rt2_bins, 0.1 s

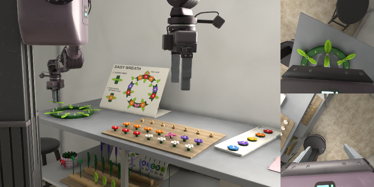R 393 -327 331, 0 0 -100, 0 -100 0, 110. L -119 697 68, 0 0 -100, 40 91 0, 15. Base. Camera 236 -1038 434, 8 98 -18, 100 -8 1

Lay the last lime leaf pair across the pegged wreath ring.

0 128 128 128 128 128 128 0 128 127 124 128 128 128 236 128 128 128
